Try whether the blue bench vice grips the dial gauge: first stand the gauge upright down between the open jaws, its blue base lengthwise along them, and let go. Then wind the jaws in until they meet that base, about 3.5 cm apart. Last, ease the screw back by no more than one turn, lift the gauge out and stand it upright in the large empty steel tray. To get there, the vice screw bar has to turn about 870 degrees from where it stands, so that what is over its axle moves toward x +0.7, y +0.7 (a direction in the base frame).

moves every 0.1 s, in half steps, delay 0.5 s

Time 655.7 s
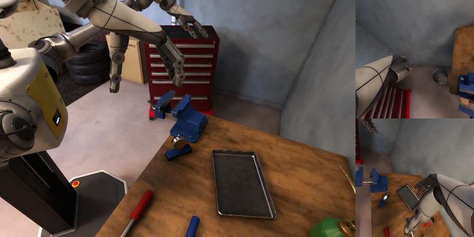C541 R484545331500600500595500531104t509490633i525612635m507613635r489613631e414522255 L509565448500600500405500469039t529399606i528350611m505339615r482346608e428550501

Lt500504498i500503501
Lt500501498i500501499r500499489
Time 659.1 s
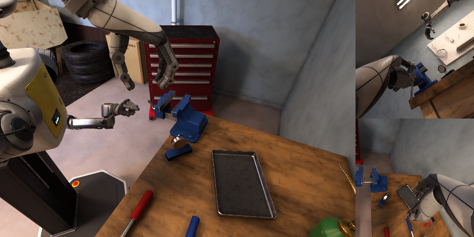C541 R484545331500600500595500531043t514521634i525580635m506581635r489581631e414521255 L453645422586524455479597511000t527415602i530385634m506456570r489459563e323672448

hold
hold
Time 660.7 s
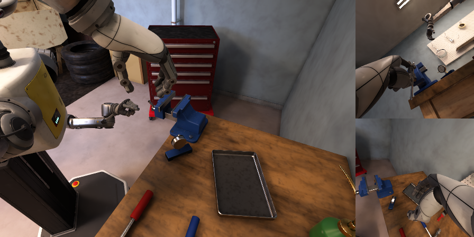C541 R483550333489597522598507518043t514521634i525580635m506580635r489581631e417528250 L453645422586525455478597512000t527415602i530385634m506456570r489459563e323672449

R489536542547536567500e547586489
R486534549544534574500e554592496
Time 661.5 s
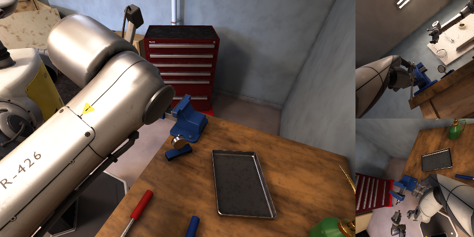C541 R480562348465539585570571496043t514521634i525580635m506580635r489581631e433559242 L453645422586525455478597512000t527415602i530385634m506456570r489459563e322672449

R497574556464488506500e573492563 L496498500500500500500
R497574552461488498500e568478566
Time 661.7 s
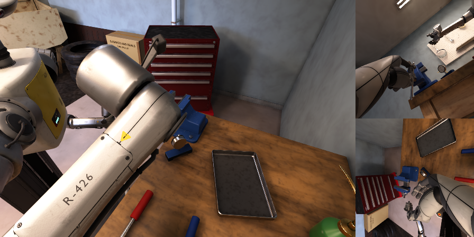C541 R479565354466517593544590500043t514521634i525580635m506580635r489581631e439570243 L453645422586525455478597512000t527415602i530385634m506456570r489459563e322672449

R500570545458488493500e564464571
R502566537455488488500e557452568
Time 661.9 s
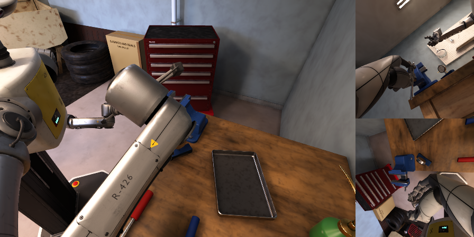C541 R477572362467507594520598500043t514521634i525580635m506580635r489581631e448578248 L453645422586525455478597512000t527415602i530385634m506456570r489459563e322672449

R505562527453488485500e551446570
R509556518453490482500e544440574
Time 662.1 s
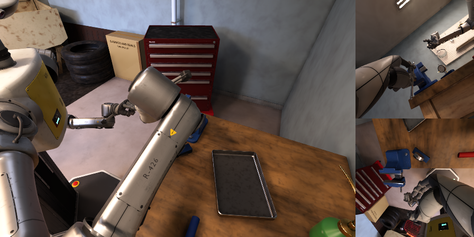C541 R477580369462513592511599490043t514521634i525580635m506580635r489581631e457580254 L453645422586525455478597512000t527415602i530385634m506456570r489459563e322673449

R513550509452492480500e537436574
R518540498452494476500e528430567
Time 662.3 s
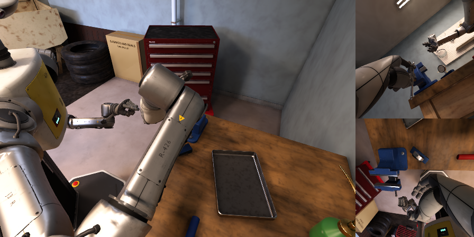C541 R477587373459522588511597481043t514521634i525580635m506580635r489581631e464578261 L453645422586525455478597512000t527415602i530385634m506456570r489459563e322672448

R524530490453496475500e520428565 L498498501
R530520484455498474500e513426565
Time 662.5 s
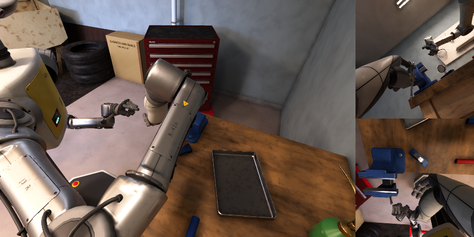C541 R478597378455540580516592463043t514521634i525580635m506580635r489581631e471573268 L453645422586525455478597512000t527415602i530385634m506456570r489459563e322672448

R534512479457500473500e507428560
R535502473460500471500e500430557
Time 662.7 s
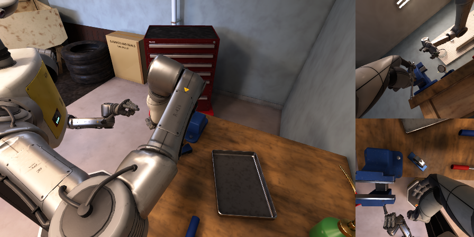C541 R479604380454555570523583449043t514521634i525580635m506580635r489581631e475567276 L453645422586525455478597512000t527415602i530385634m506456570r489459563e322672448

R536494470463502471500e496436550
R536488470467504474500e494442546
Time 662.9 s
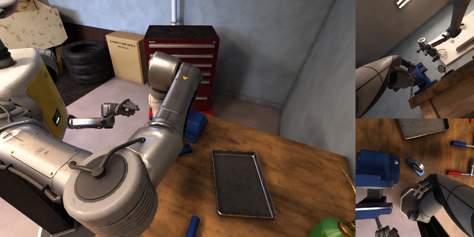C541 R481610379457570558530571437043t514521634i525580635m506580635r489581631e478560283 L453645422586525455478597512000t527415602i530385634m506456570r489459563e322672448

R533482470471504476500e491448541
R531480471473504477500e489452535
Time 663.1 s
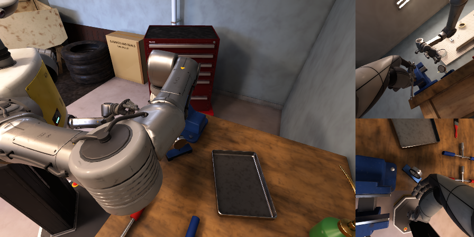C541 R485613377463581545536557426043t514521634i525580635m506580635r489581631e480552289 L453645422586525455478597512000t527415602i530385634m506456570r489459563e322672449

R526478474478504481500i500501500e489460531
R522480479480502484500e490468525
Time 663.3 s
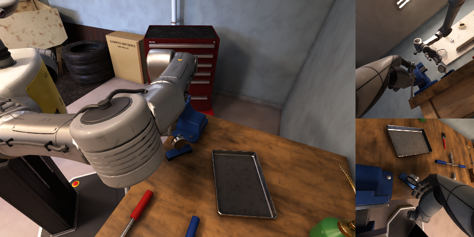C541 R489614373472590532541542419043t514521634i525580635m506580635r489581631e480545295 L453645422586525455478597512000t527415602i530385634m506456570r489459563e322672449

R515482483485502488500e491476520
R511486488489502490500e495482515
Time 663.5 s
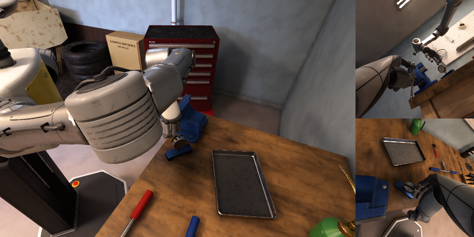C541 R494613370481596521543528414043t514521634i525580635m506580635r489581631e479539299 L453645422586525455478597512000t527415602i530385634m506456570r489459563e322672449

R505490492e496490509
R500496496498500497500
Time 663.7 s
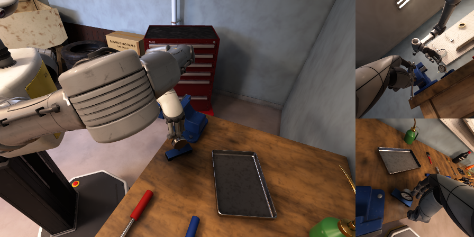C541 R497611366489599512544516412043t514521634i525580635m506580635r489581631e478533302 L453645422586525455478597511000t527415602i530385634m506456570r489459563e322672448

R499498498499500498500
hold
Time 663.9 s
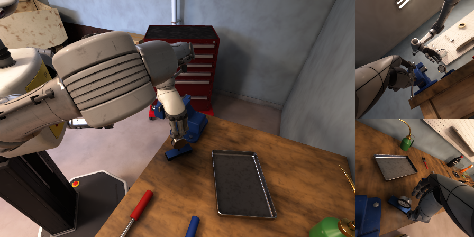C541 R500609363495600505544507410043t514521634i525580635m506580635r489581631e476530305 L453645422586525455478597512000t527415602i530385634m506456570r489459563e322672449

hold
R494524499t500501500i500499500m500499500r500498500
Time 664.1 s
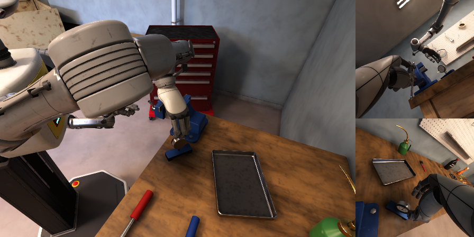C541 R502608362498600502543503410043t514521634i525581635m506580635r489581631e476528306 L453645422586525455478597512000t527415602i530385634m506456570r489459563e322672449

R491546496t501505500i500495500m500495500r500495500
R493554497r500495500
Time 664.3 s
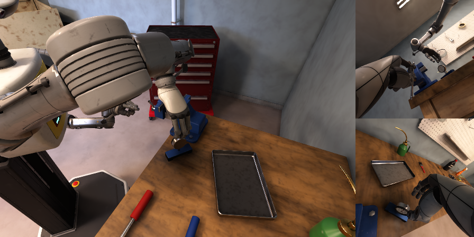C541 R502607361500600500543500410043t514521634i525581635m506580635r489581631e475527306 L453645422586525455478597512000t527415602i530385634m506456570r489459563e322673449

R496548498t501505500i500495500m500495500r500495500
R497542499t501504500i500495500m500495500r500495500
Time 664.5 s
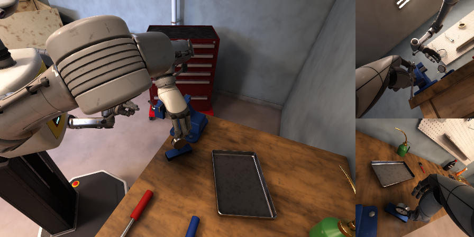C541 R503607361500600500543500410043t514521634i525581635m506580635r489581631e475527307 L453645422586525455478597512000t527415602i530385634m506456570r489459563e322673449

R497534499t501504500i500495500m500495500r500495500
R497520499t501504500i500495500m500495500r500495500
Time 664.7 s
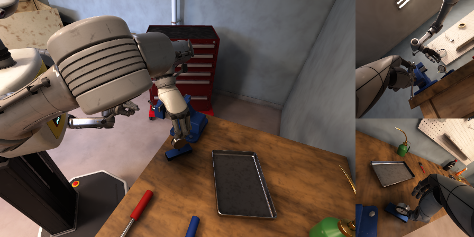C541 R502609361500600500543500410043t514521634i525580635m506580635r489581631e476528307 L453645422586525455478597512000t527415602i530385634m506456570r489459563e322672449

R497506499t501504500i500495500m500495500r500495500
Rt501504500i500495500m500495500r500495500
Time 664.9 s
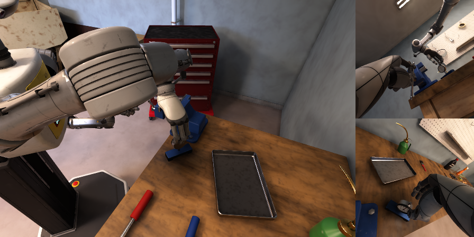C541 R502615361500600500543500410036t514525634i525577635m506576635r489577631e477531308 L453645422586525455478597512000t527415602i530385634m506456570r489459563e322673449

Rt501504500i500495500m500495500r500495500
Rt501504500i500495500m500495500r500495500
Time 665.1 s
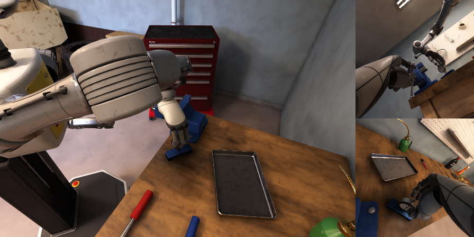C541 R502620361500600500543500410030t515527634i525574635m506574635r489574631e479533308 L453645422586525455478597512000t527415602i530385634m506456570r489459563e322673449

Rt501504500i500495500m500495500r500495500
Rt500501500i500499500m500499500r500495500
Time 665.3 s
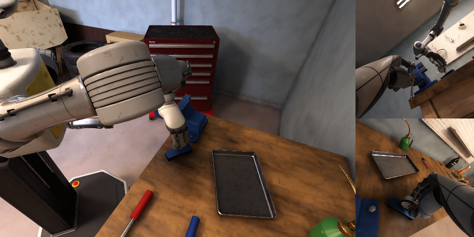C541 R502623361500600500543500410025t515529634i525571635m506570635r489571631e480535309 L453645422586525455478597512000t527415602i530385634m506456570r489459563e322673449

Rt501510497i499495498m500497498
Rt502519493i498490496m500495497
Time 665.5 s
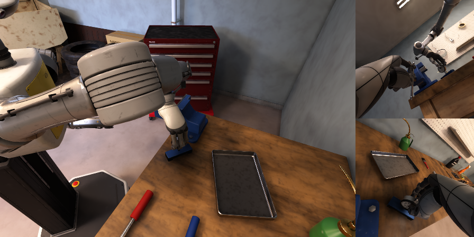C541 R502623361500600500543500410019t515532634i525567635m506567635r489567631e480535309 L453645422586525455478597512000t527415602i530385634m506456570r489459563e322672449

Rt502525490i498486494m500492496
Rt502523491
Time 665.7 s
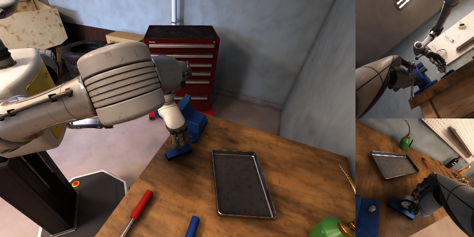C541 R502623361500600500543500410015t516534634i525565636m506565636r489564631e480535309 L453645422586525455478597512000t527415602i530385634m506456570r489459563e322672449

Rt502523491i498486494m499491496r500499500
Rt502523491
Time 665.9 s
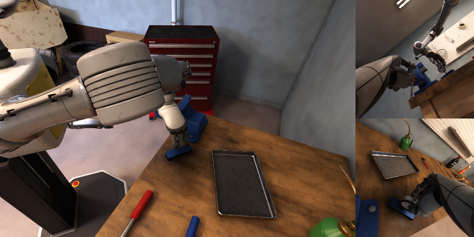C541 R502623360500600500543500410013t516534635i525564636m506564636r489561632e480534309 L453645422586525455478597512000t527415602i530385634m506456570r489459563e322672449

Rt502523492i498486495
Rt502523491
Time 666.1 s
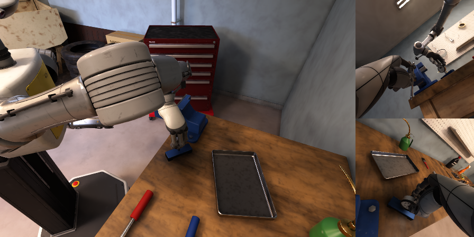C541 R502623360500600500543500410011t516536634i524563635m507564635r489559631e480535309 L453645422586525455478597512000t527415602i530385634m506456570r489459563e322673449

R497492499500498500500t502523491
R497466499500496500500t502523491
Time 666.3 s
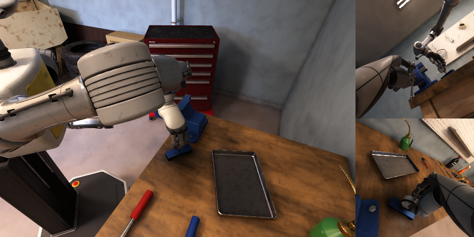C541 R502623361500600500543500410010t516537634i525563635m507564635r489559631e480535309 L453645422586525455478597512000t527415602i530385634m506456570r489459563e322673449

R498434501500496500500t502523491
R497402502500494500500t501523491e470452483
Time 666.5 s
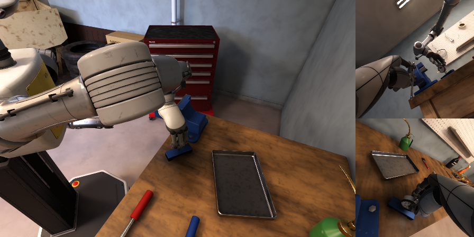C541 R502623361500600500543500410010t516537634i524563635m506564635r489559631e480535309 L453645422586525455478597512000t527415602i530385634m506456570r489459563e322673449

R496384505500492500500t501523491e465446482
R494380520500488500500t501523491e466444498
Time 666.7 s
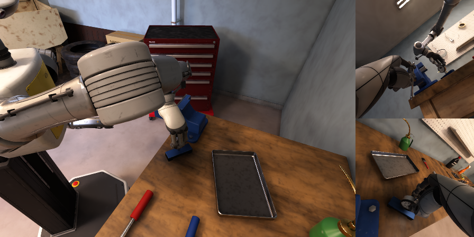C541 R502623361500600500543500410010t516537634i524563635m506564635r489558631e480535309 L453645422586525455478597512000t527415602i530385634m506456570r489459563e322673449

R492392543500484500500t501523491e464438525
R490418575500472500500t501523491i498485494e474446552
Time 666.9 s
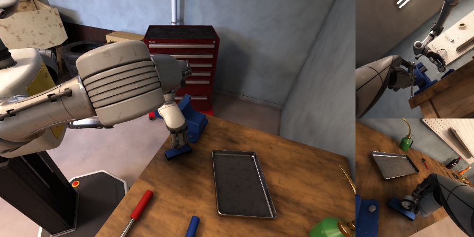C541 R502621360500600500544500410010t516537634i524564635m506564635r489558631e479533308 L453645422586525455478597512000t527415602i530385634m506456570r489459563e322673449

R487446600499458498500t501523491e488466564
R487474615499454498500t501523491e502484574
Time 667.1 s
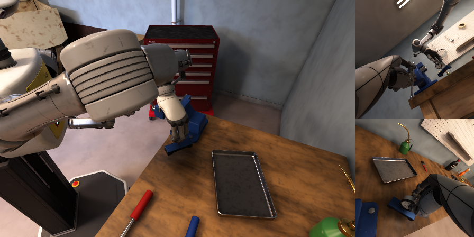C541 R502611361500600500546500411010t516537634i524564635m506564635r489558631e476529306 L453645422586525455478597512000t527415602i530385634m506456570r489459563e322672449

R485490618502456499500t501523491e506494581
R485498616502460499500t501523491e506500581
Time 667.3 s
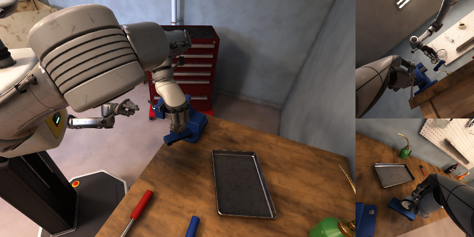C541 R501599362500600500550500413010t516537634i524564635m506564635r489558631e472523305 L453645422586525455478597512000t527415602i530385634m506456570r489459563e322672449

R486498608502464499500t501522491e505504575
R488498586502470499500t501522491e504506559
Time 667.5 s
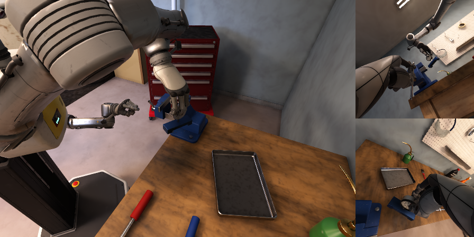C541 R501591367499600500554500416010t516537634i524564635m506564635r489558631e469516310 L453645422586525455478597512000t527415602i530385634m506456570r489459563e322672449

R491498560503480501500t500522491e503504538
R495498529504490500500t500522491
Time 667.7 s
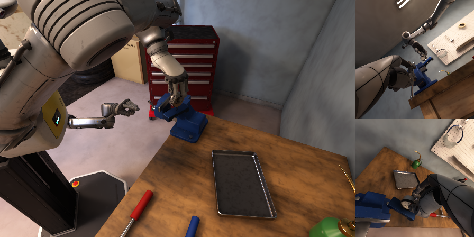C541 R500587378500600499568500426010t516537634i524564635m506564635r489558631e469514318 L453645422586525455478597511000t527415602i530385634m506456570r489459563e322672449

Rt500522491
Rt500522492
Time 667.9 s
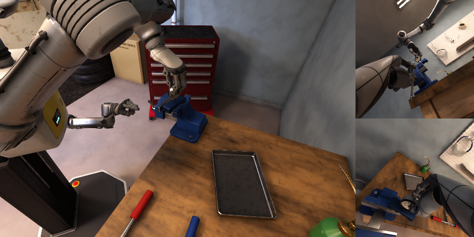C541 R499586394500600499580500440010t516537634i524563635m506564635r489558631e469514326 L453645422586525455478597511000t527415602i530385634m506456570r489459563e322672449

R498496497t500522492
Rt500522492
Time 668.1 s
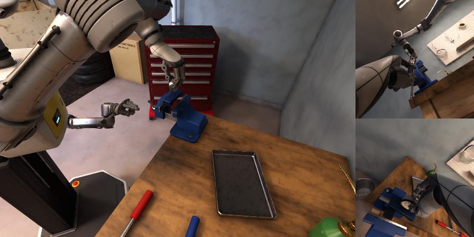C541 R497586404500600499587499450010t516537633i524563635m506564635r489558631e470514333 L453645422586525455478597511000t527415602i530385634m506456570r489459563e322672449

Rt500522491
Rt500523491
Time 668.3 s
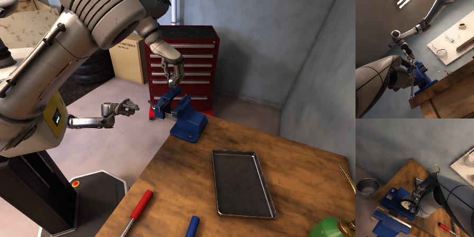C541 R497586408500600499589500454010t516537633i524563635m506564635r489558631e470514336 L453645422586525455478597511000t527415602i530385634m506456570r489459563e322672448

R500496496t500522491
Rt500522492
